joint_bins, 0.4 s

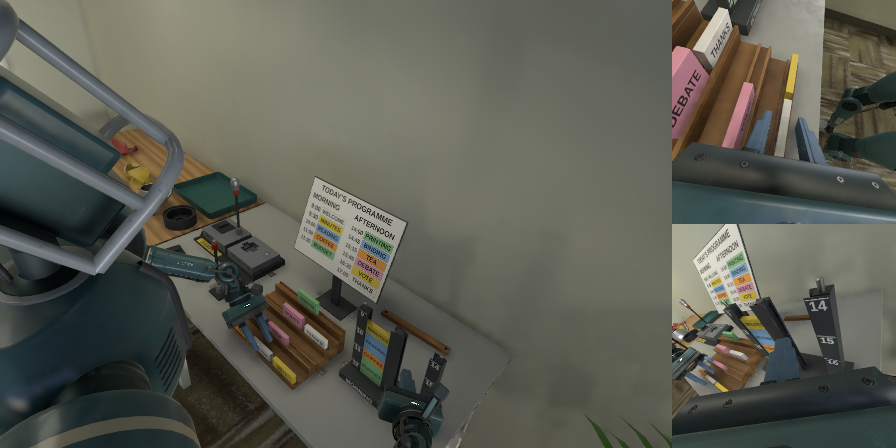R joints 15 13 -11 90 -107 51 -47, 556 -83 197, 56 78 -28, 76 -62 -20, 0. L joints -7 54 -22 97 -84 51 -79, 356 256 50, 20 -68 -70, -96 -29 1, 34. Torso joints 485. Base. Camera 135 -445 897, 44 72 -54, 87 -48 6

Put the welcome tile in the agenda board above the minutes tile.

128 128 128 128 128 128 128 2 129 125 126 123 128 128 124 78 128 128 128 128
